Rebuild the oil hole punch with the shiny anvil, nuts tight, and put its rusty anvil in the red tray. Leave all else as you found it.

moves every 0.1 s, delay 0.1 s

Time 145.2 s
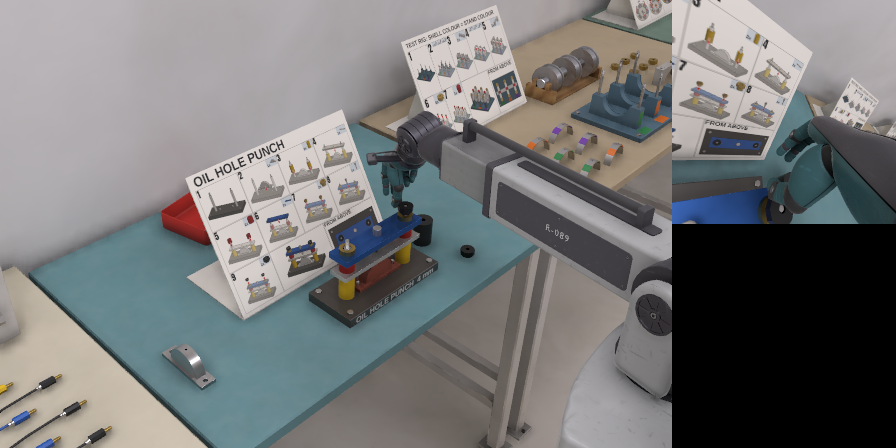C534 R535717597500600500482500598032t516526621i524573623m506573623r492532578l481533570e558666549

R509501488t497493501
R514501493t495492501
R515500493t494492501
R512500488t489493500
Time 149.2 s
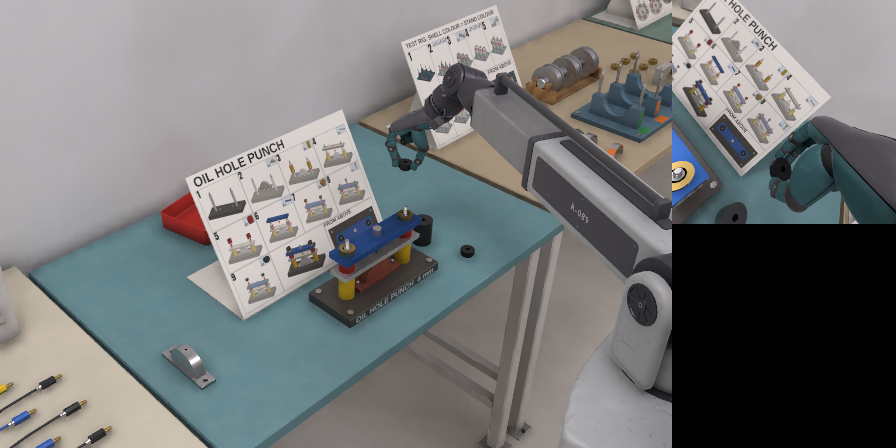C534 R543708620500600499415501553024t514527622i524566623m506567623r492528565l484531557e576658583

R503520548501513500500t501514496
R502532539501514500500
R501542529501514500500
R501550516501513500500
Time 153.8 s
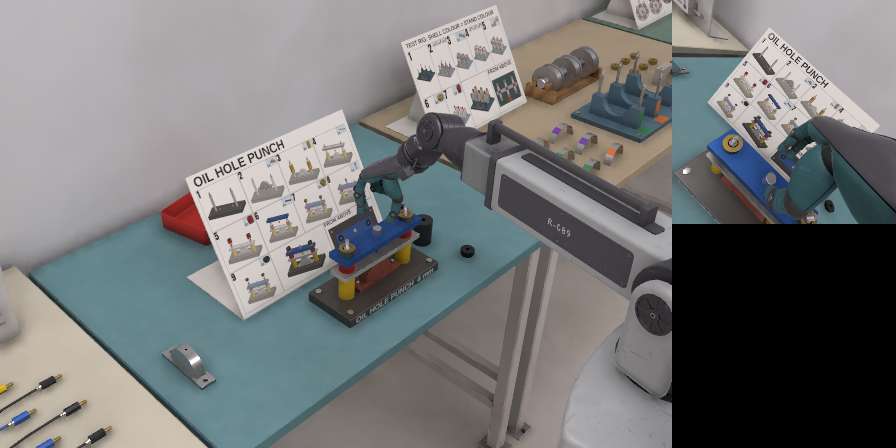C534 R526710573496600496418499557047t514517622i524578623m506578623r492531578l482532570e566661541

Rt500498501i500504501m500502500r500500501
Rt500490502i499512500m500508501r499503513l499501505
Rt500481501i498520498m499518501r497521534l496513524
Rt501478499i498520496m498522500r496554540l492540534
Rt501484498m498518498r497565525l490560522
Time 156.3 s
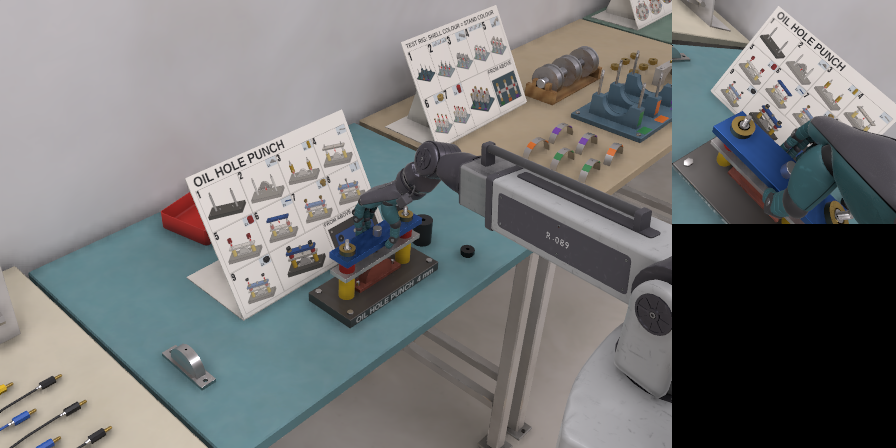C534 R525725573495600495418499557050t515514622i521580623m504579623r487581620l472588605e566673542

Rt500503500m500495500r500495500l501497501
Rt500503500m500501500r500495500
Rt500505499i500496500m500499500r500495500l500497501
Rt501519496i499488500m500494499l500495501
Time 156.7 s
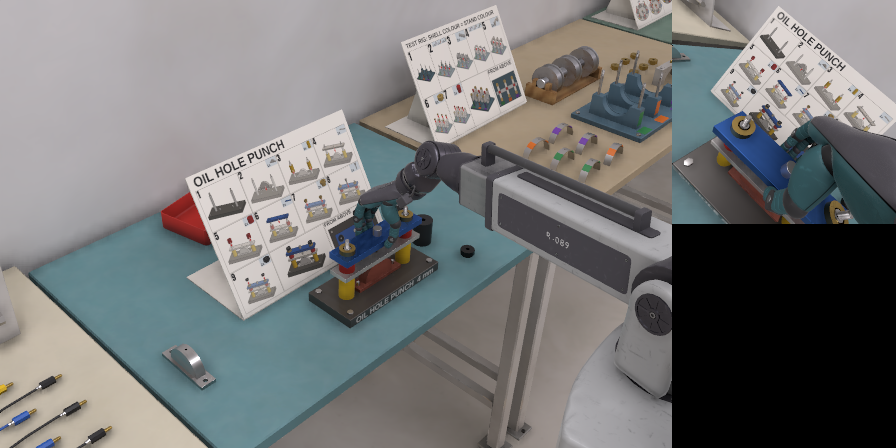C534 R525725573495600495418499557049t515515622i521580623m504578623r487575620l473585605e566673542

Rt503532490i499480498m500488497r500494499l500492502
Rt503536487i499477496m500487496r500493498l500491502
Rt503536487i500476496m500487497
Rt503537487l500495501
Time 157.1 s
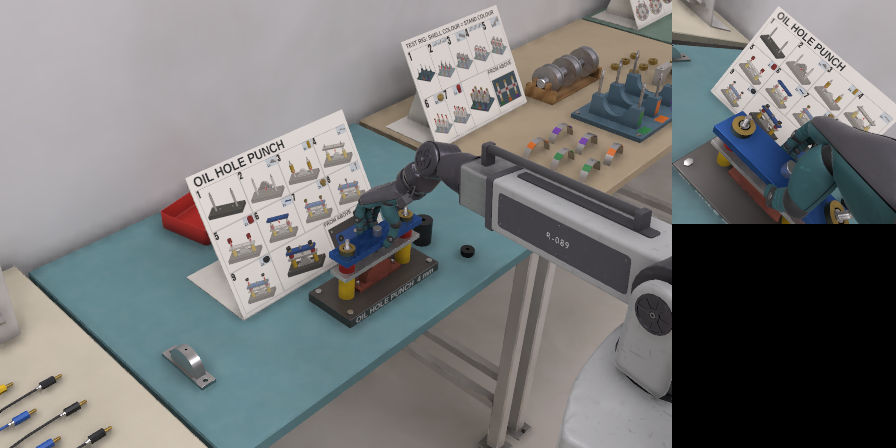C534 R525725573495600495418499557044t516518622i521578623m504576623r487573619l472575608e566673542

Rm501487497
Rt502537486r501495499
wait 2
R500495500501500499500
R500489501
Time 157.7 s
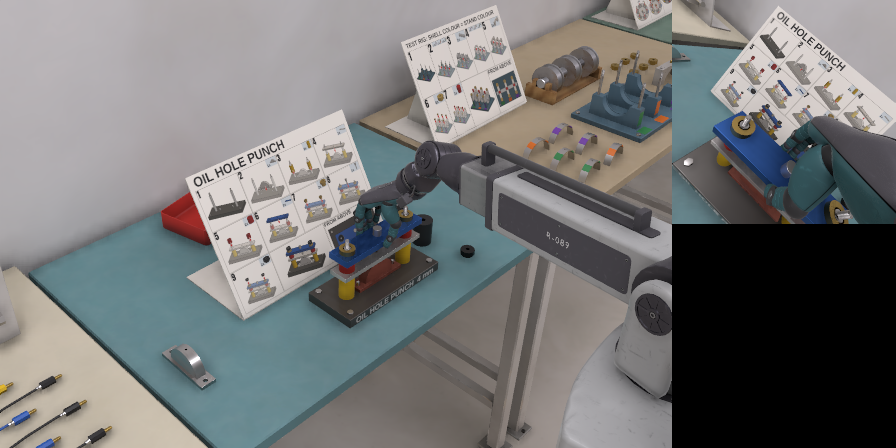C534 R525725573495600495418499557044t516518622i521578623m504576623r488573619l472573608e566673542

R499481501501500499500
R499475501
R500472500
R500474501
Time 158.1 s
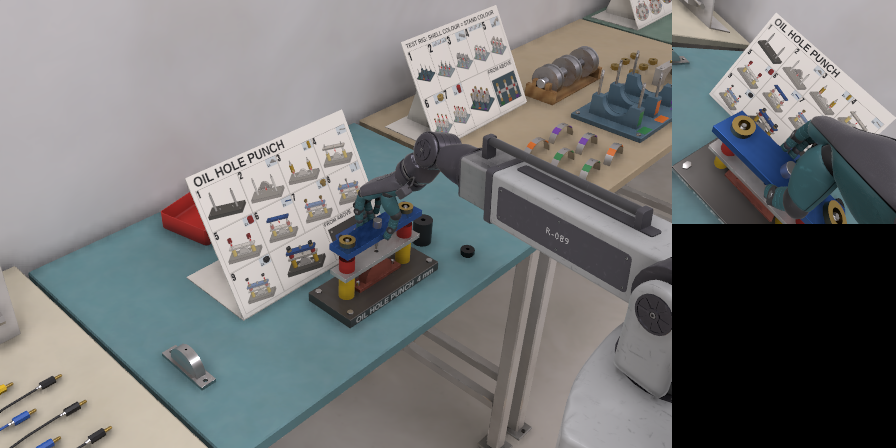C534 R525717573497600496418500557044t516518622i521578623m504576623r488573619l472573608e565665541

R500484501
hold
R500498500
hold
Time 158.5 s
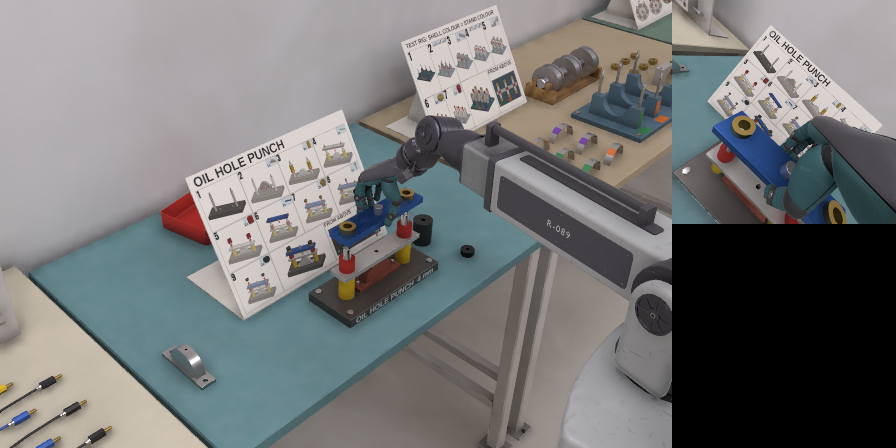C534 R525712573497600496418500557044t516518622i521578623m504576623r488573619l472573608e565662541

hold
hold
R504491503
R509485507
R522485515499500500500
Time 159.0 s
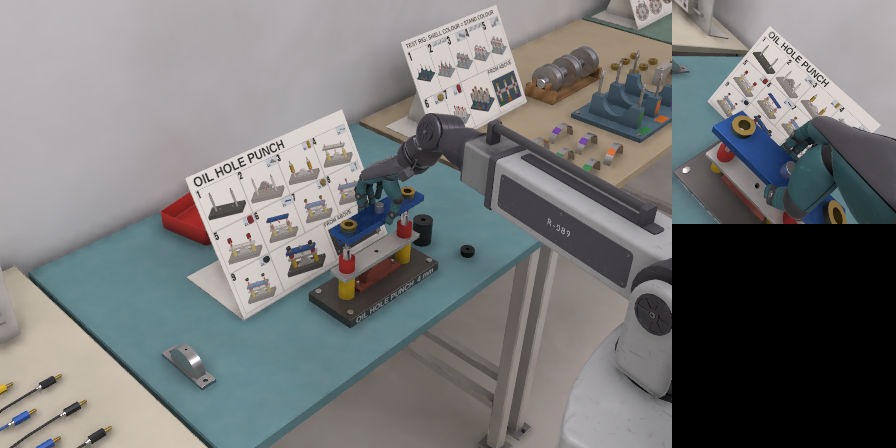C534 R527709574497600496418499557044t516518622i521578623m504576623r488573619l472573608e567660542

R534491523499500501500
R542496528499500501500
R545498529
R545498529499500500500
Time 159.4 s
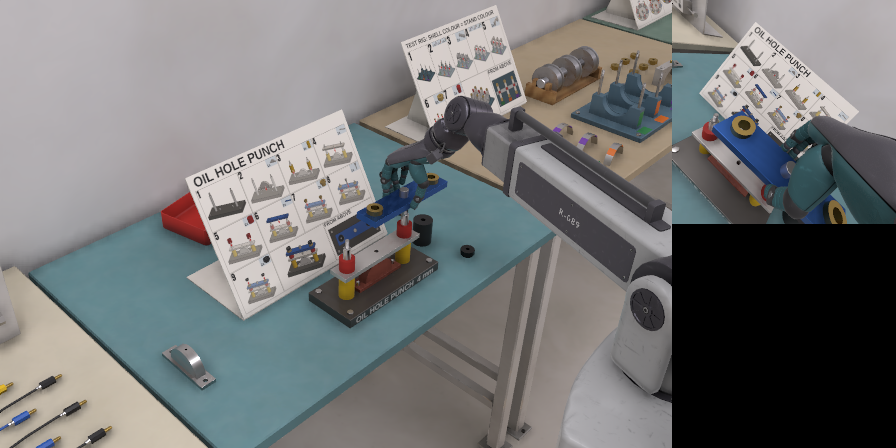C534 R543707584495600494418499557044t516518622i521578623m504576623r488573619l472573608e580658551

R545499529499500500500
R545499530499501500500
R545498530499501500500
R545498529499500500500
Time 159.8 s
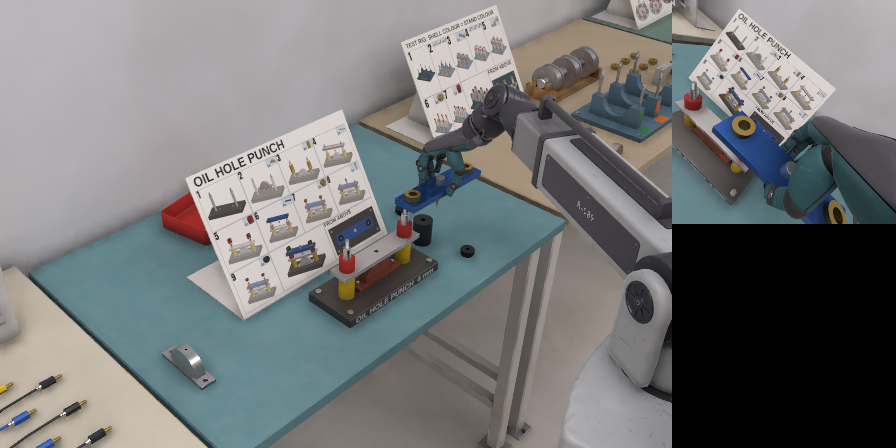C534 R560707595494600493418500557044t516518622i521578623m504576623r488573619l472573608e592658560

R545499529499500500500
R544500529
R543504529499500500500
R540514526499500501500
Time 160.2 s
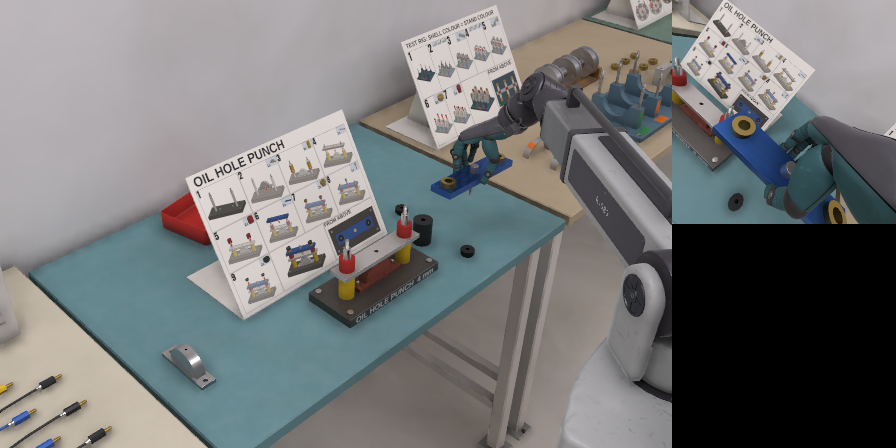C534 R578708607494599491418500557044t516518622i521578623m504576623r488573619l472573608e607659572

R535525523
R523537515499501500500
R511546508
R503549503499500500500
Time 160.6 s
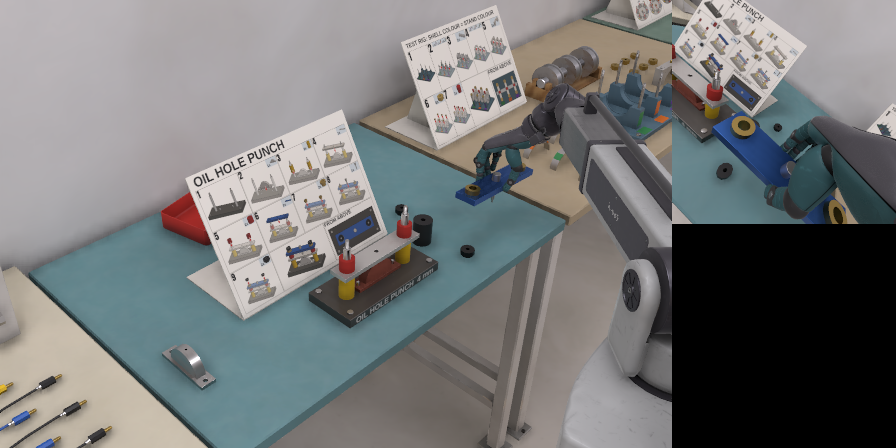C534 R591720615492599489418500558044t515518622i521578623m504576623r488573619l472573608e620668582

R500546500
R500537500
R499527500
R499518499500501500500
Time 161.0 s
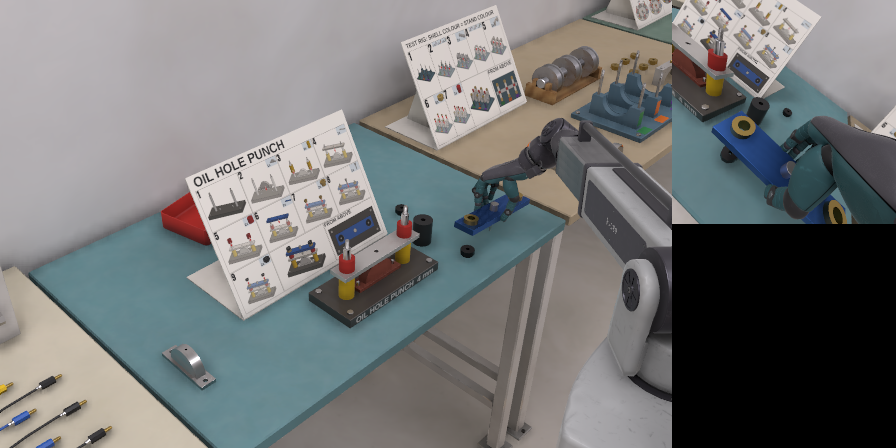C534 R592739616491599488418500557044t515518622i521578623m504576623r488573619l472573608e621684584

R498513499
R499511499
R498511499
R499510499
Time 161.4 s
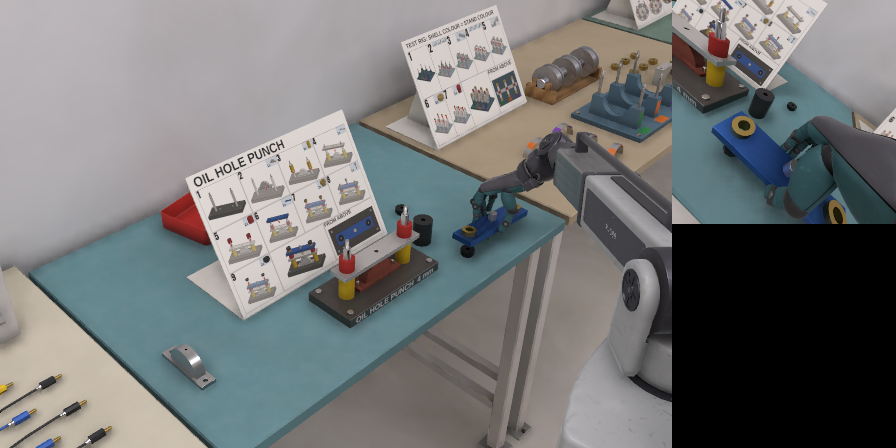C534 R591745615491599488419500558044t515518622i521578623m504576623r488573619l472573608e621690584

R498509499
R499508499
R499506499
R499504500
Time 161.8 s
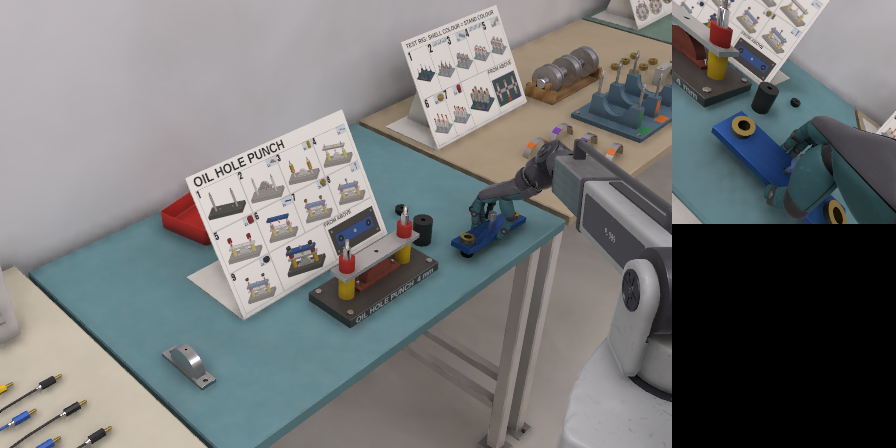C534 R591750615491599488419500558044t515518622i521578623m504576623r488573619l472573608e620694583

R499503500
hold
hold
hold
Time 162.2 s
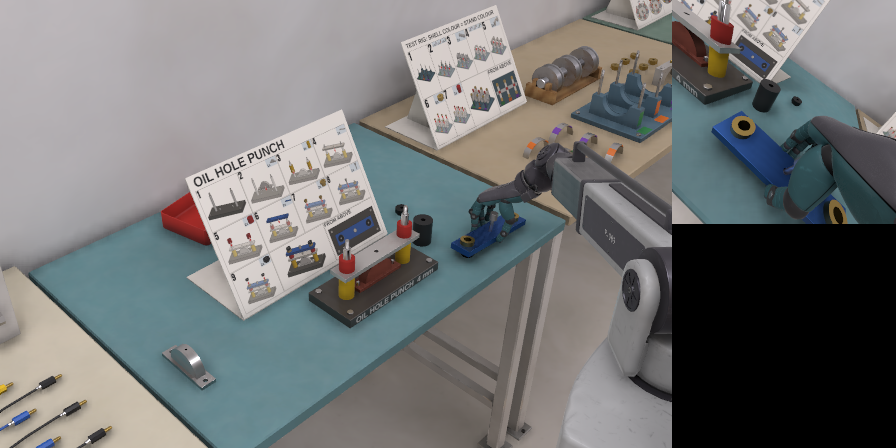C534 R591751615491599489419499558044t515518622i521578623m504576623r488573619l472573608e620696583

R499501500t501520495i499488499m500493498r500498500
Rt499500500i500501500m500501500r500501500
Rt500499500l500501500
hold
Rt501500500i500501500m500501500r500501500l500502500
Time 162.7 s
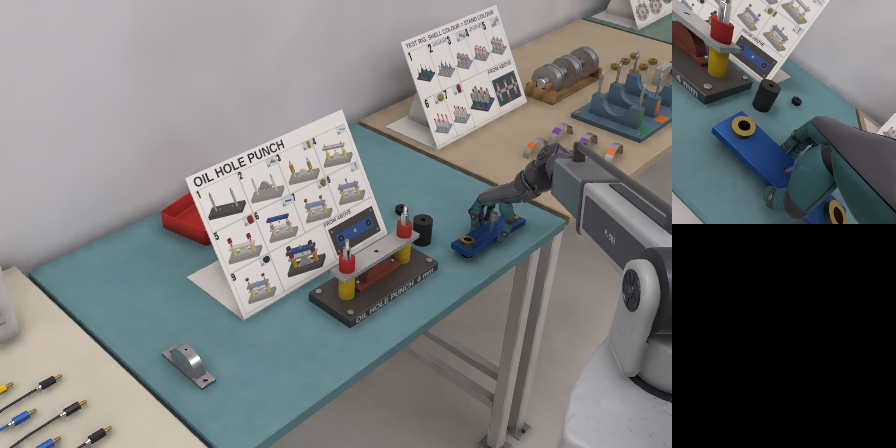C534 R591751615491599489419499558048t515515622i521580623m504577623r487575619l472573608e620696583

Rl500502500
Rt500496500i500505500m500505500r500505500l500506499
Rt500492499i500507500m500507500r500509500l500510498
Rt499494500i500507500m500507500r500509500l500509498
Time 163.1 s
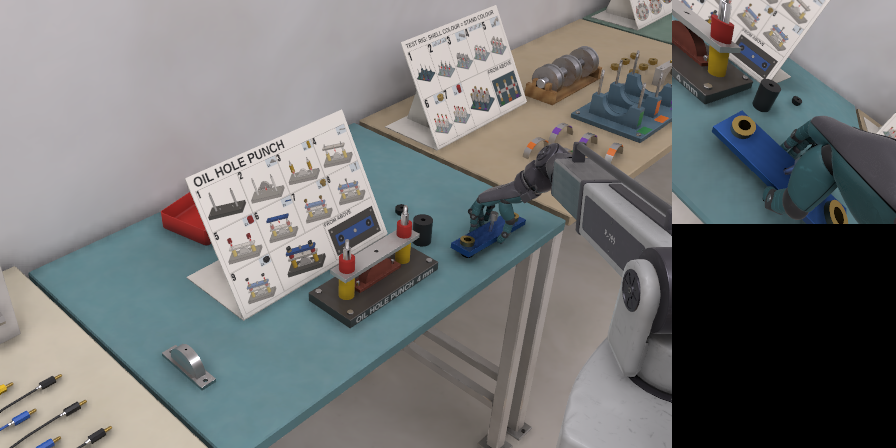C534 R591751615491599489419500558051t516514622i521582623m504579623r487577619l472576608e620696583

Rt499498500i500503500m500503500l500507498
R499494500i500499500
R499483500t500501500
R499472501i500498500
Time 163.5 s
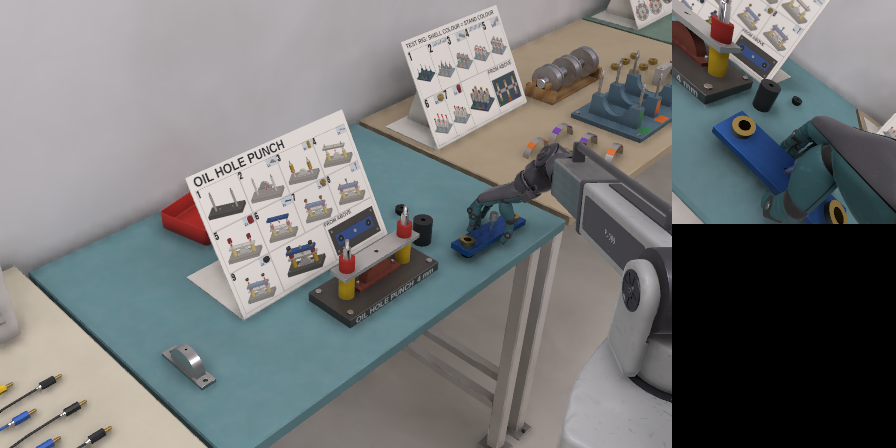C534 R591751615491599488419500558062t515509622i521587623m504585623r487585619l472586605e620695583

R499464501t500501500
R499457500
R499450500500499500500
R496447498501499499500
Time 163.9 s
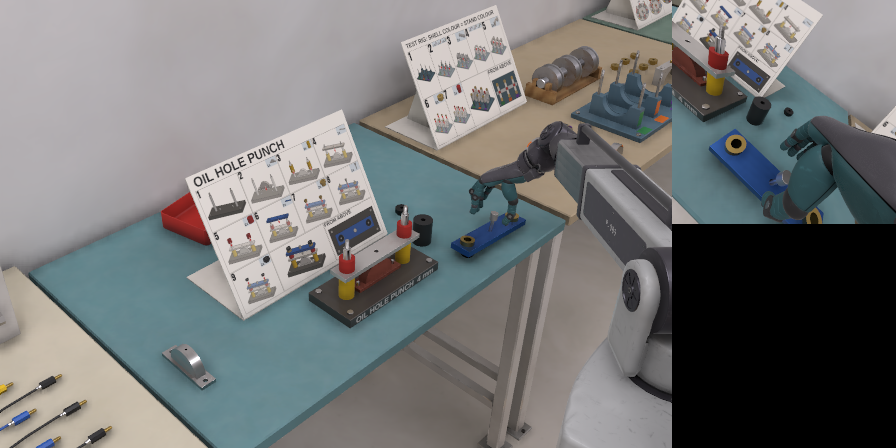C534 R591736615491599489419500558061t515510622i521585623m504585623r487585619l472586605e620683583

R491447495
R481453489
R469463481500500500500
R459476475501500500500
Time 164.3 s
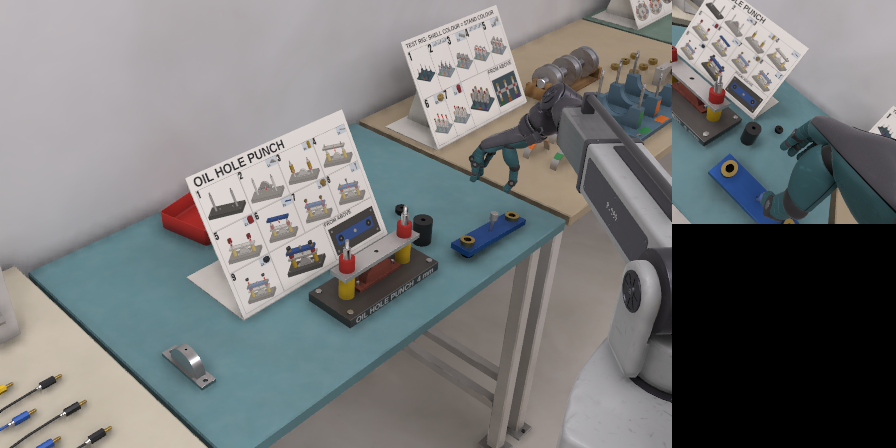C534 R586713612493599490418500558060t515510622i521585623m504585623r487585619l472586605e614662577

R453488471
R452496470
R451500470500499499500
R451501470501499499500
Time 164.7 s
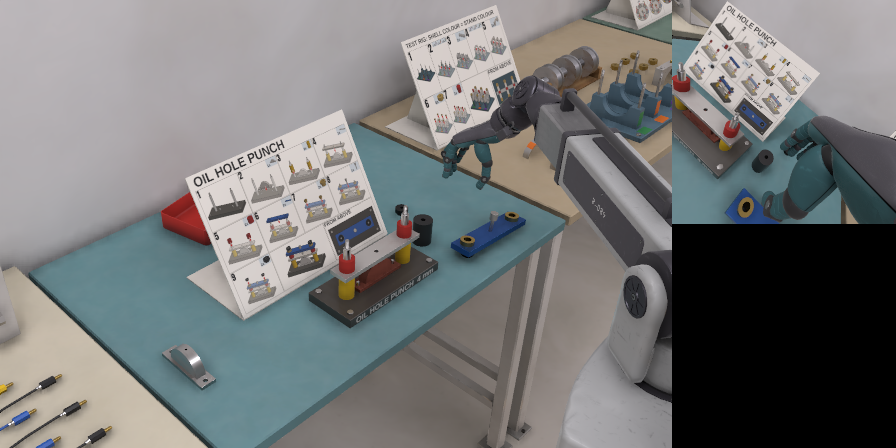C534 R569708601493599491418499558060t515510622i521585623m504585623r487585619l472586605e602659568

R451500470
R452500470
R452500470
R452503470501500500500
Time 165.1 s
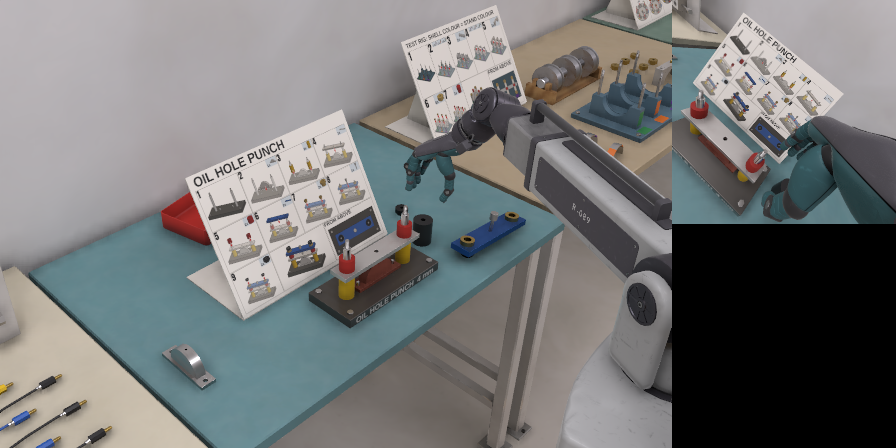C534 R549708588494600492418500557060t515510622i521585623m504585623r487585619l472586605e585659556

R452506471
R458514474
R468527481501500500500
R481534489
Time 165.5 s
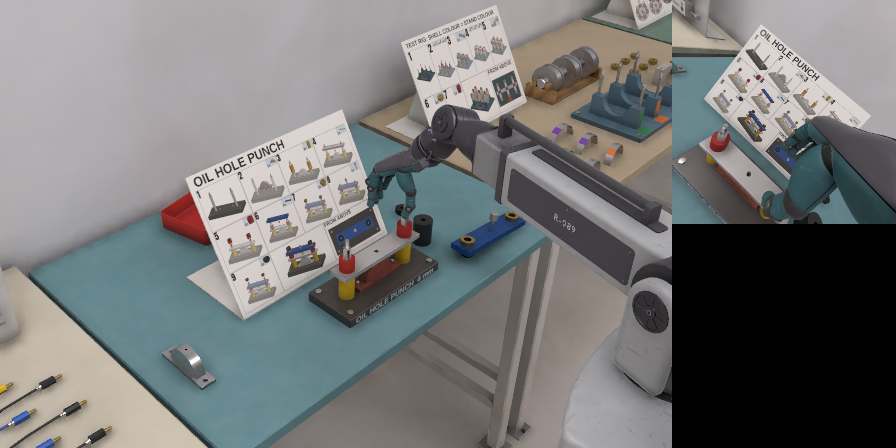C534 R529712575495600493418500557060t515510622i521585623m504585623r487585619l472586605e567664543

R492533495
R498524499
hold
R500502501
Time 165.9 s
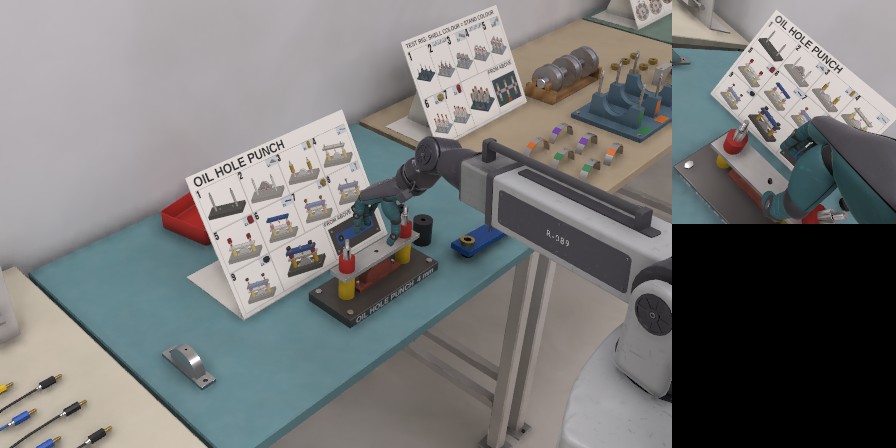C534 R525724573495600494418499557060t515510622i521585623m504585623r487585619l472586605e566672542

hold
hold
R500507501t500503500i500497500m500497500r500497500l500497501
R501515501t501505499i500498500m500498499
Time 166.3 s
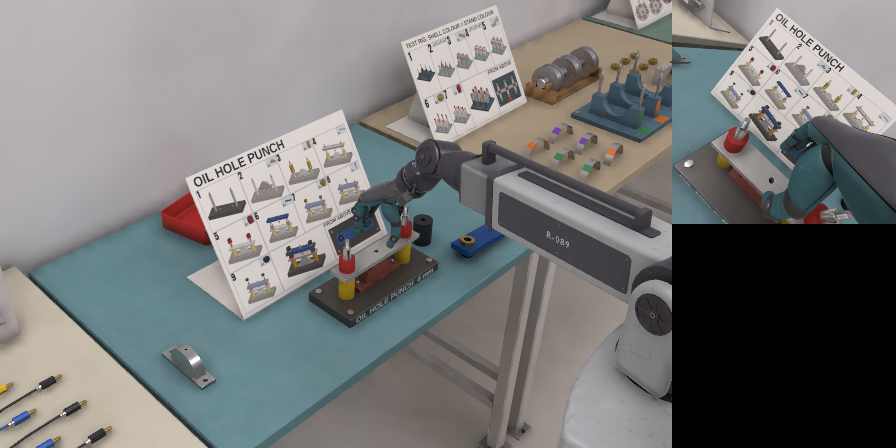C534 R525724573495600494418499557060t515510622i521585623m504585623r487585619l472586605e566672542

R501520501t501518497i499492500m500495499
R500520500t500501500i500499500m500499500
R500518500t500507499i500495500m500497500
R499514501t499492501i500502500m500501500
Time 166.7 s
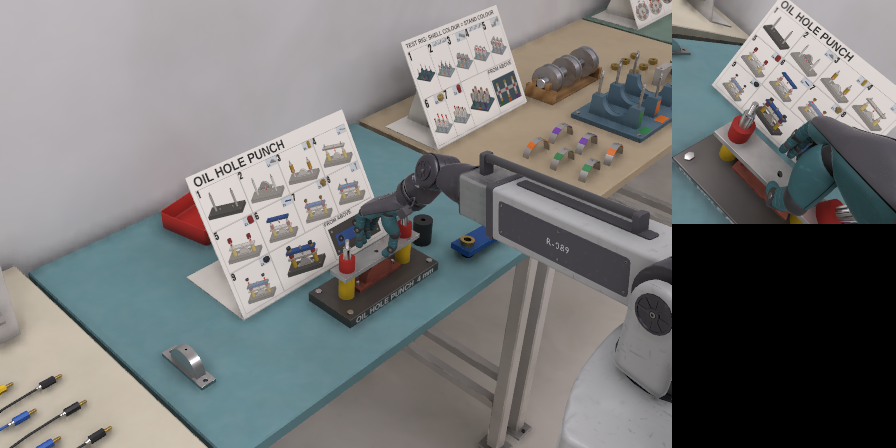C534 R525732573495600494418499557047t515519621i521580623m504581623r487583619l472583606e566678542

R500508501i500502500
Rt500493501
Rt500497500
hold
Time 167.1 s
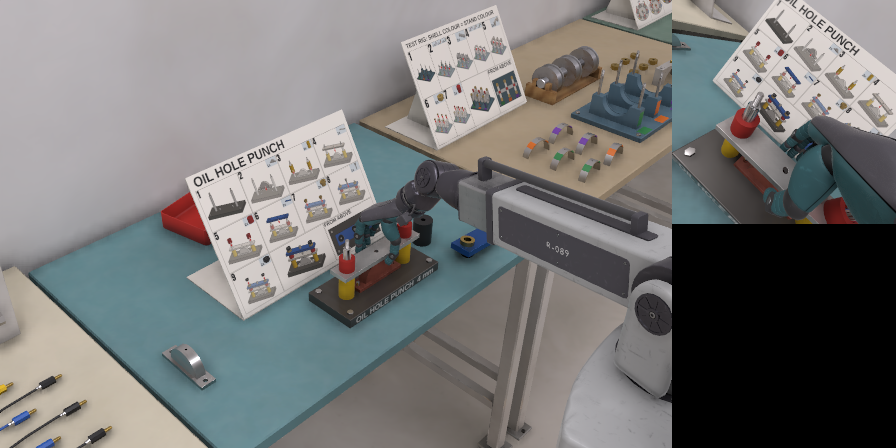C534 R526735573495600494418499557054t515513622i521582623m504582622r487583619l472583606e566681542

Rt500502500m500499500r500498500l500498500
Rt500504500i500497500m500496500r500495500l500495501
Rt500504500r500495500l500497501
Rt500503500i500497500m500496500r500495500l500499500
Rt500502500i500497500m500496500r500495500l500498500
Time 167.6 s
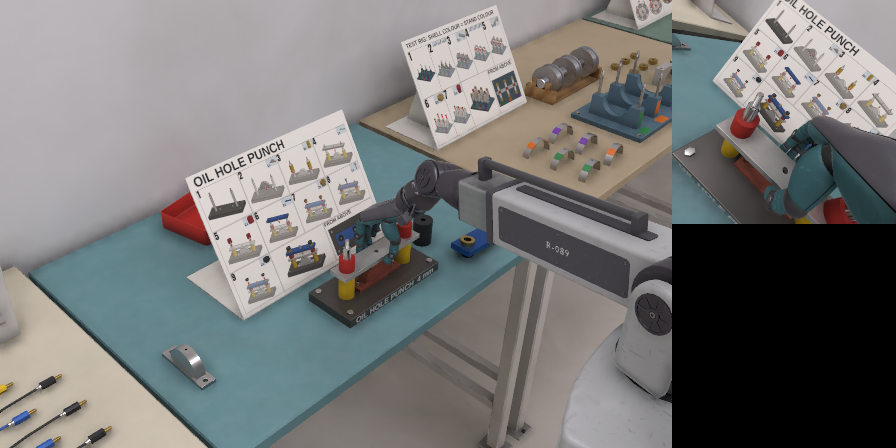C534 R526735573495600494418499557047t515517622i521579623m504578623r487577619l472580607e566681542

Rt500502500i500496500m500496500r500495500l501496501
Rt500502500i500501500m500496500r500495500
Rt500503500m500496500r500495500l500495501
Rt500504500m500501500r500495500
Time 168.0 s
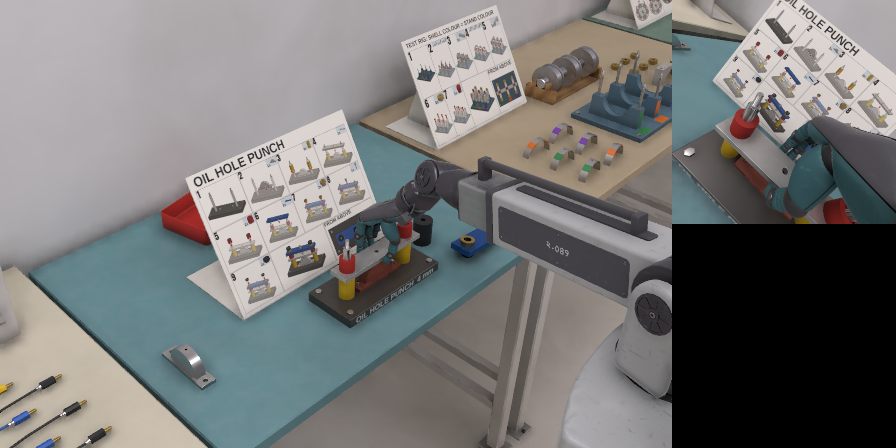C534 R525735573495600494418499557043t515518622i521578623m504575623r487572619l473576607e566681542

Rt500504499i500499500m500499500r500500499l500498500
Rt501516496i500492499m500495499r500501500
Rt502526492i500486498m500492498r500499500
Rt503529490i500485498m500491497r500495499
Rt502529490i499484498m500489497r501493499
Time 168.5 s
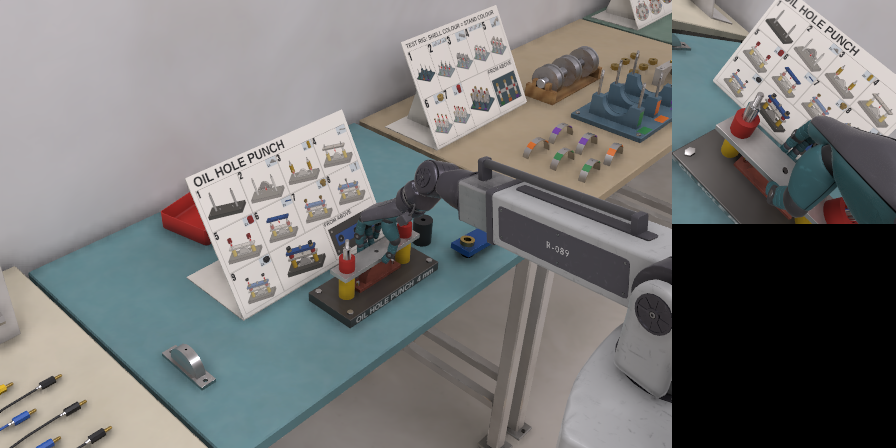C534 R526735573495600494418499557039t516522621i521577623m504575623r487572620l472573608e566681542

Rl500498500
hold
hold
R499495501
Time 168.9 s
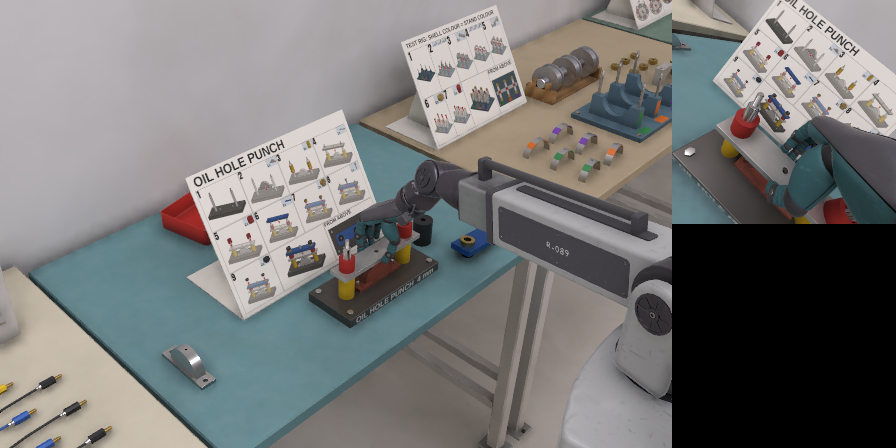C534 R525735573495600494418499557039t516521622i520576623m504574623r488571620l472571608e566681542

R499490500501500499500
R499483500
R499478500
R500474501
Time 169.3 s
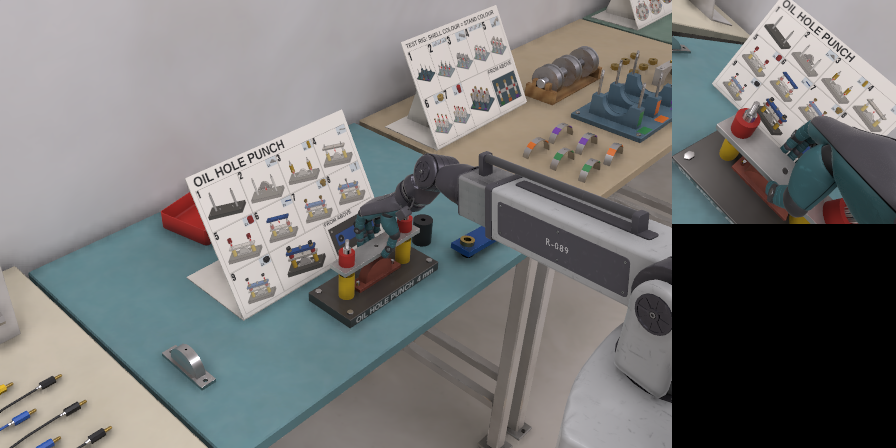C534 R525730573496600495418499557039t516521622i520576623m504574623r488571620l472571608e566678542

R500474501
R500474501
R499475501
R499476501
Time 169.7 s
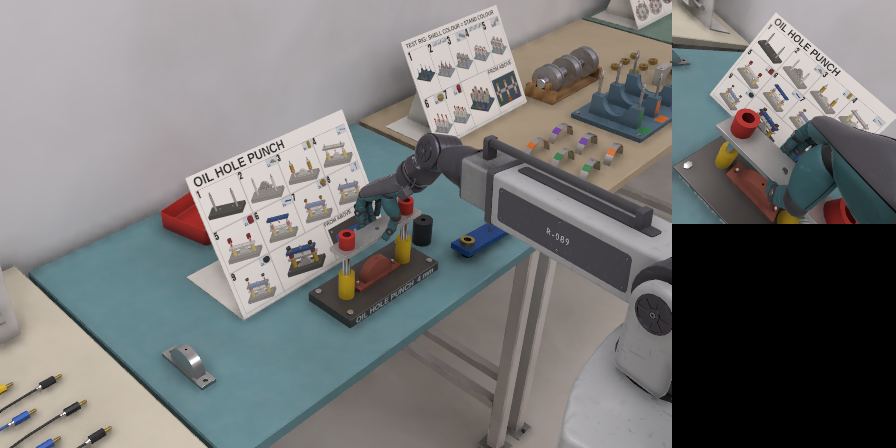C534 R525719573496600495418499557039t516521622i520576623m504574623r488571620l472571608e566669541

R500479500
R500487500
hold
hold
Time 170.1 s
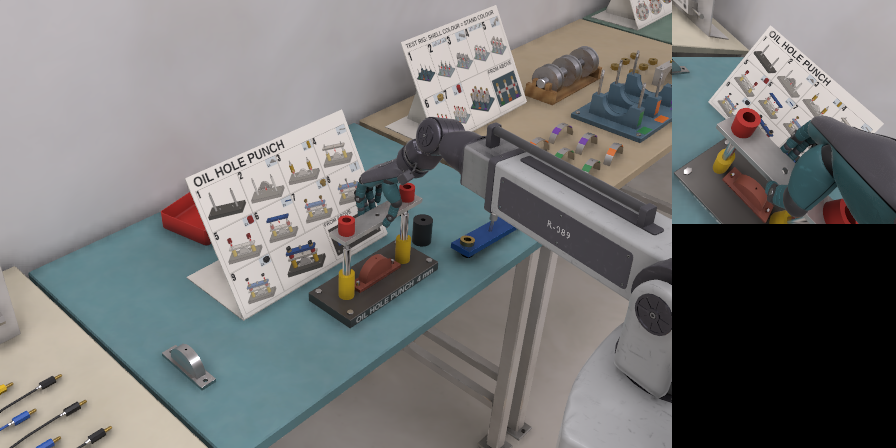C534 R525712573496600495418499557039t516521622i520576623m504574623r488571620l472571608e566663541

hold
hold
R505498510500501500500t500529490i501484498r500494498
R510497521500503500500
R516497534500505500500
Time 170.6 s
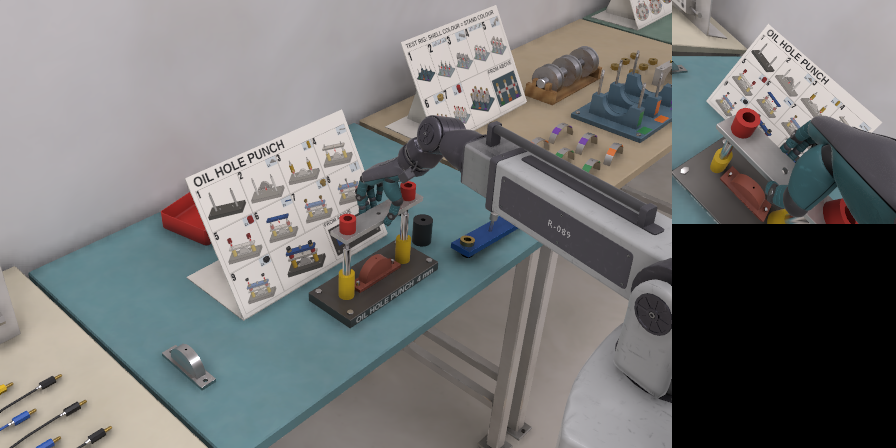C534 R527712577495600495419499559039t515521622i521576623m504574623r487571619l472571608e567662545

R521499542499506501500
R524499548499506501500i499485498r500495499
R525499549500507501500
R524499549500507501500
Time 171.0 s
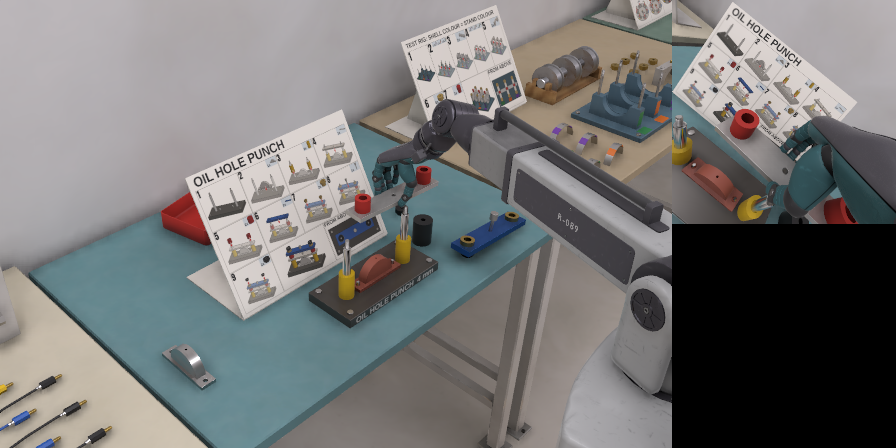C534 R535712593494600494424499564039t515521622i521576623m504574623r487571619l472571608e572662556

R525499550500507500500
R525499550500507500500
R525499550500507501500
R525499549500507501500
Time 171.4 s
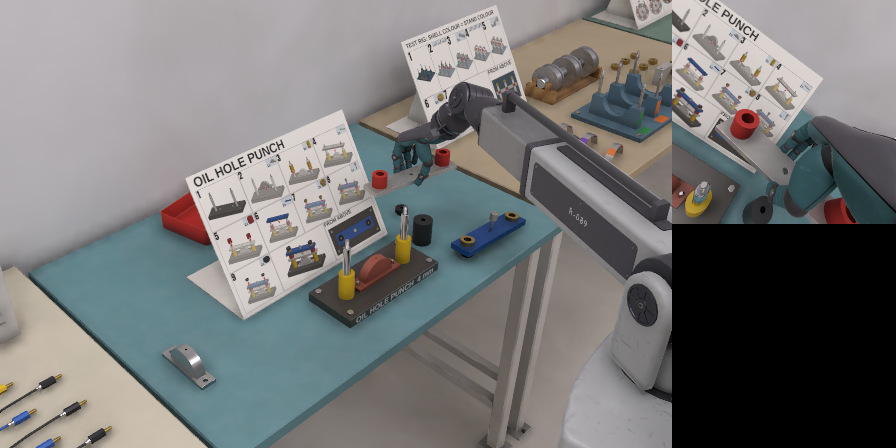C534 R546712613492599494430499572039t515521622i521576623m504574623r487571619l472571608e579662573

R525499549500507501500
R524501549500508501500
R524506548500508501500
R522518543500508501500
